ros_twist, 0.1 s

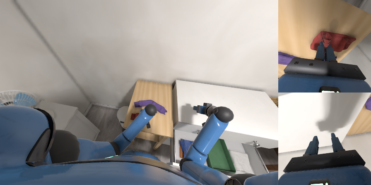R 507 -343 457, 59 0 -81, 1 100 0, 44. L 431 43 323, 21 21 -96, -11 98 19, 9. Base. Head 11 52. Camera 104 15 1054, 61 12 -78, 20 -98 0

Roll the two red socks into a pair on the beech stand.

right_twist: {linear: {x: 0.000, y: 0.000, z: 0.000}, angular: {x: 0.00, y: 0.00, z: 0.00}}
right_gripper: {position: 0.044}
left_twist: {linear: {x: 0.002, y: -0.001, z: 0.011}, angular: {x: -0.24, y: -0.04, z: 0.00}}
left_gripper: {position: 0.004}
cmd_vel: {linear: {x: 0.000, y: 0.000}, angular: {z: 0.00}}
head: {pan: 0.00, tilt: 0.00}
